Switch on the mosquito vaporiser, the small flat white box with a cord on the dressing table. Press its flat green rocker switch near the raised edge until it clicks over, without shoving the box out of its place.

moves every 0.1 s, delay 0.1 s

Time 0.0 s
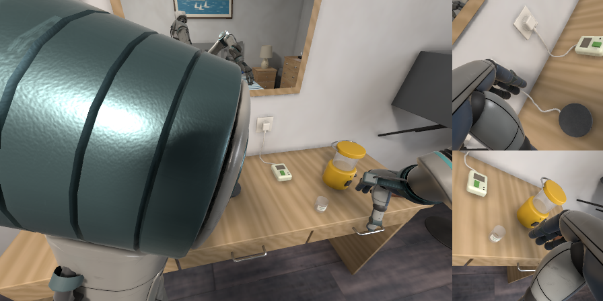C536 R584590318500600501537500593093t515490622i521603619m504605623r487605619l472601598e592530210 L497584373500600501464501407093t515510622i521397619m504395623r487394619l472398598e490513268

hold
Lt507496501i500497499m500499500
Lt534477501i501491496m500490498r500496499
Lt556447489i503477487m500481494r498486493l497496497
Lt552421469i505470479m500465482r497476485l494491493
Lt516413455i504474478m500469481r496470477l491485487
Lt488434461i503485485r497478480l491485485
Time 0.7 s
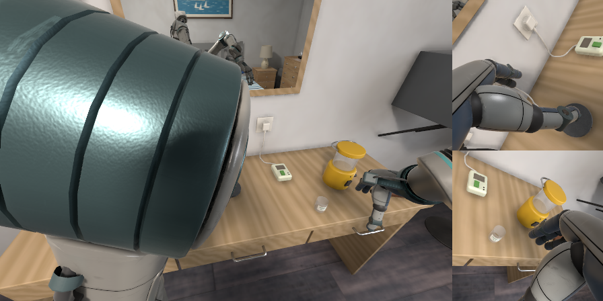C536 R584590318500600501537500593093t515490622i521603619m504605623r487605619l472601598e592530210 L497584373500600501464501407074t571464614i524375608m504375617r486381613l469394596e490513268

Lt481465479i501497497m500490491r498493493l495494493
Lt490490494i499505506r499498498l498498498
Lt494506506i493527521m500516512r500507506l500502502
Lt490521512i491556527m500566522r502545522l501515511
Lt480535511i493574519m501596502r506589508l509556516
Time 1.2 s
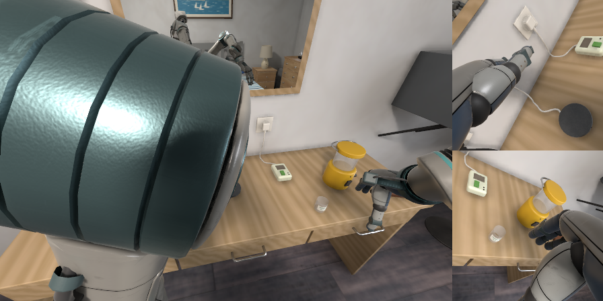C536 R584590318499600501537500593093t515490622i521603619m504605623r487605619l472601598e592530210 L497584373500600501464501407024t560401578i524369603m504355603r483363598l461382585e490513268

Lt469543499i498559506m502589473r508594477l516576496
Lt472536492i500533498l516565478
Lt482521494r503523473l514532474
Lt492509498i500503499m501504491r501505490l507508485
Lt498503498i500503499r500503493l502503493
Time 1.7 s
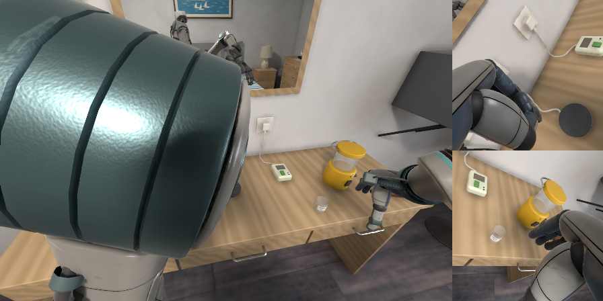C536 R584590318499600501537500593093t515490622i521603619m504605623r487605619l472601598e593530210 L497584373500600501464501407000t526452583i517445621m506462591r491466585l478464579e490513268

L505501503500501499500t498502499l501502495
L513502507501503499500t498502498i500504499
L523504512502506498500
L532506517502508496500
L538508521502510496500
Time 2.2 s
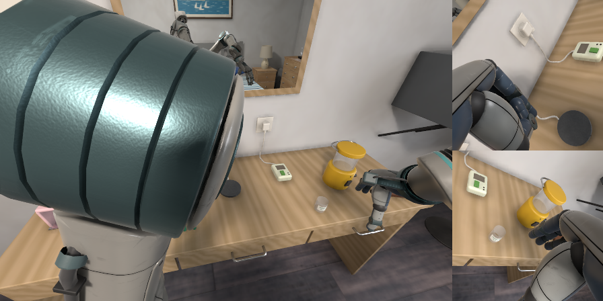C536 R584590319500600501537500593093t515490622i521603619m504605623r487605619l472601598e593530210 L503585376501600502459503409000t522455580i518449620m506463587r491469578l480467571e490513272

L541511522503511495500e498505530
L542513523503511495500e498507532
L543515523503511495500t499500500e497509536
L542517522503511494500e496511537
L540520522503511494500
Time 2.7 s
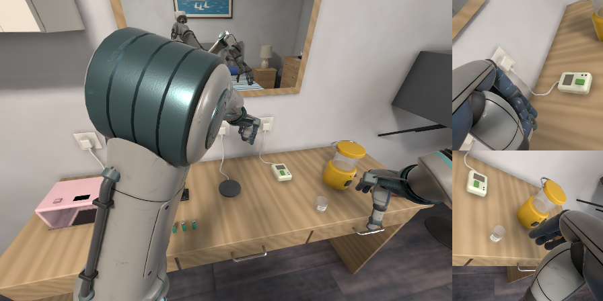C536 R584590318500600501537499593093t515490622i521603619m504605623r487605619l472601598e592530210 L525591388510599505442510419000t522455580i518450619m506463586r491469578l480468571e488516289

L539524522503511495500
L538526521504510495500
L536530519504510494500
L533533518503511494500
L530537517503511494500
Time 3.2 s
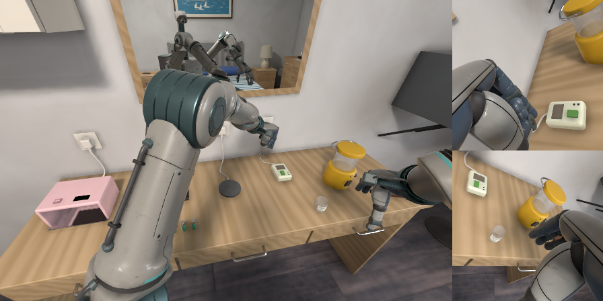C536 R584590318500600501537499593093t515490622i521603619m504605623r487605619l472601598e592530210 L546604399520598507428519433000t522455580i518450619m506463586r491469578l480468571e487527310

L527541515504511494500e501541535
L522541513503510495500e503542530
L517538510503509495500e500540525
L511531507503508496500e498534520
L507525504502506497500e498527514
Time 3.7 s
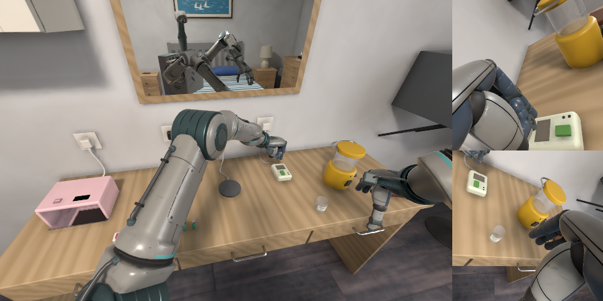C536 R584590318500600501537500593093t515490622i521603619m504605623r487605619l472601598e592530210 L560625407530595506419529449000t522455580i518450619m506463586r491469578l480468571e488548327

L504516502501503498500e499517508
Le500507503
hold
hold
L500501500
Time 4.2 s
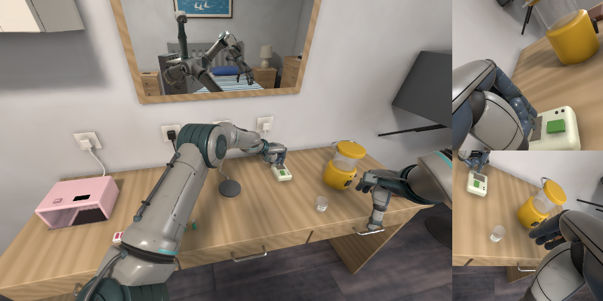C536 R584590318499600501537500593093t515490622i521603619m504605623r487605619l472601598e592530210 L562632408533594506417532454000t522455580i518450619m506463586r491469578l480468571e488556330

L503506501
L506511502
L506515501
L504515501
L501514501
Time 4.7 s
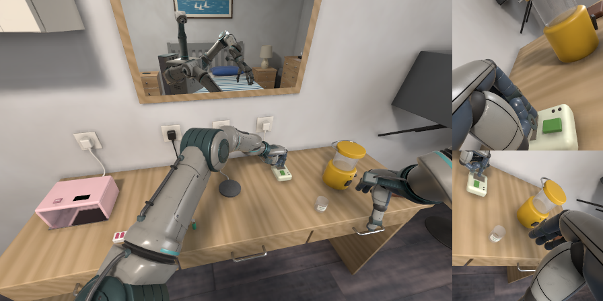C536 R584590318499600501537500593093t515490622i521603619m504605623r487605619l472601598e592530210 L564636408533594506417532454000t522455580i518450619m506463586r491469578l480468571e489560331

L500512500
L500509500
L501506500
L500505500
L500505500
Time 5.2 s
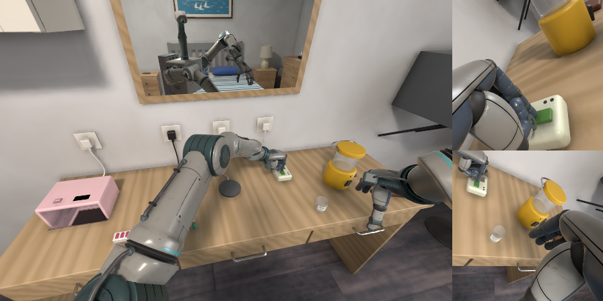C536 R584590318500600501537500593093t515490622i521603619m504605623r487605619l472601598e592530210 L565642409533594506417532454000t522455580i518450619m506463586r491469578l480468571e490564332

L500505500500501500500
hold
hold
L500496499
L499484499
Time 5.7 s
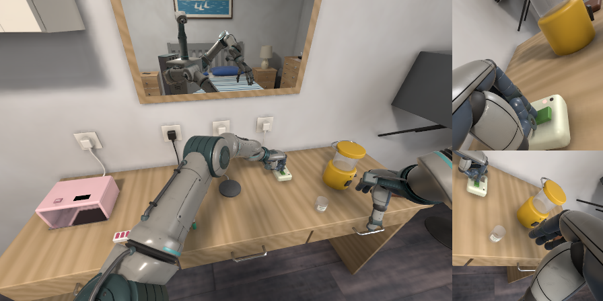C536 R584590319500600501537499593093t515490622i521603619m504605623r487605619l472601598e593530210 L565642409534594506417533455000t522455580i518450619m506463586r491469578l480468571e490565333

L498469497
L496460493
L492455488e492460486
L488456483e489457483
L486462480e485461482
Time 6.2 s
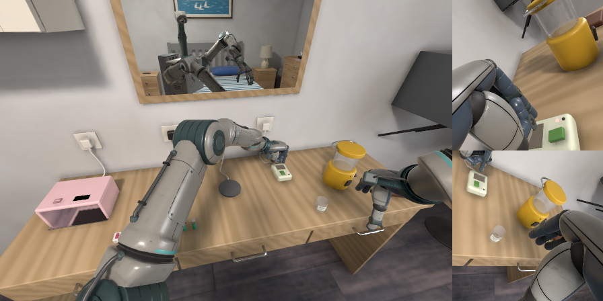C536 R584590319499600501537500593093t515490622i521603619m504605623r487605619l472601598e593530210 L563626406533594506417532455000t522455580i518450619m506463586r491469578l480468571e487551329

L486471480e484468483
L488481484
L492488489
L496495494
hold
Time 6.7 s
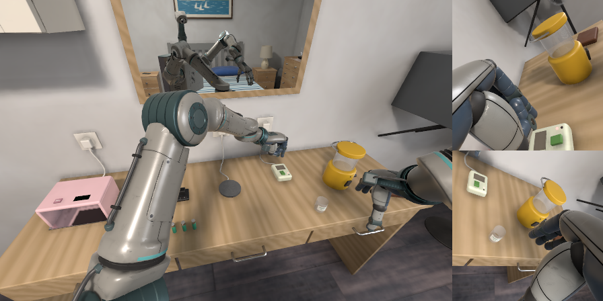C536 R584590319499600501537500593093t515490622i521603619m504605623r487605619l472601598e593530210 L556612397533594506417533455000t522455580i518450619m506463586r491469578l480468571e479535321

hold
hold
hold
hold
hold
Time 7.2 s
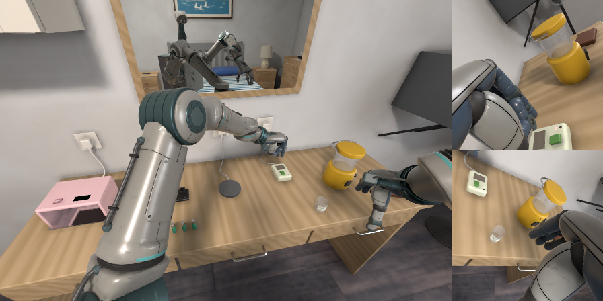C536 R584590318499600501537500593093t515490622i521603619m504605623r487605619l472601598e593530210 L556611396533594506417532455000t522455580i518450619m506463586r491469578l480468571e479535320

hold
hold
hold
hold
hold
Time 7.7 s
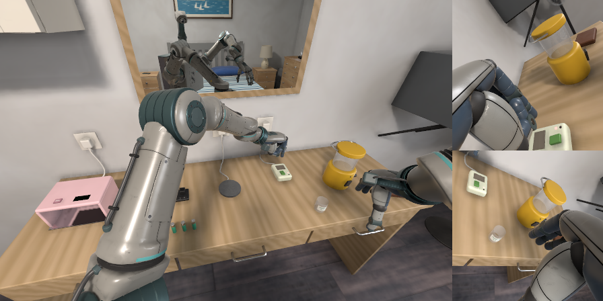C536 R584590318499600501537500593093t515490622i521603619m504605623r487605619l472601598e593530210 L556611396533594506417532455000t522455580i518450619m506463586r491469578l480468571e479535320

done
